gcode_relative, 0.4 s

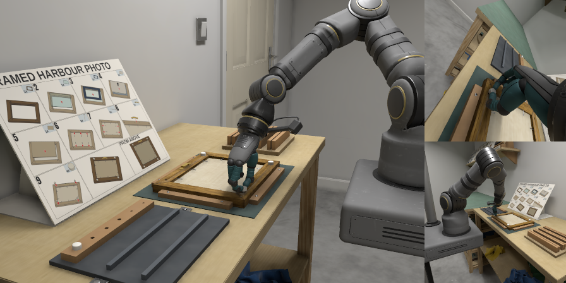R 372 161 27, 0 0 -100, 26 97 0, 3, tips 14 27 90, 16 48 92, 5 38 53. Base. Camera 108 904 352, 39 -88 -27, -91 -40 0

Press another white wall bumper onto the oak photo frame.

G91 G1 X0.8 Y1.6 Z7.2 A0.0 B0.0 C0.0 S0.0
M100 (index) -0.1 1.0 1.3
